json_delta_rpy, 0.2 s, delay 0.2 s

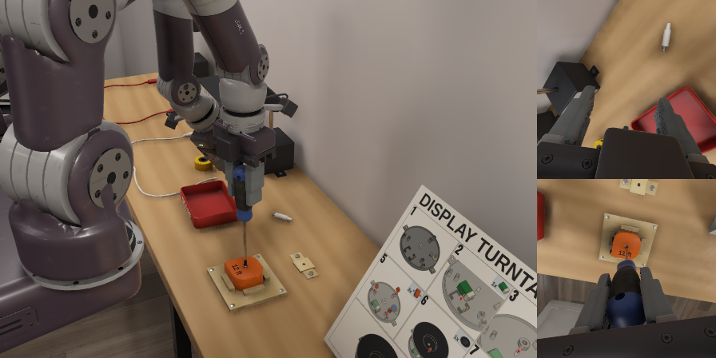R 380 -30 1058, 0 -1 -100, 20 -98 1, 33. L 509 181 988, 57 -2 -82, -78 -34 -53, 73. Base. Camera -80 -723 1589, 51 69 -52, 81 -58 1

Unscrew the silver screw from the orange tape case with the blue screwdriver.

{"right": {"position": {"x": 0.1, "y": 0.0, "z": -0.2}, "rotation": {"roll": -0.1, "pitch": 0.2, "yaw": -25.5}, "grip": 0.01}}
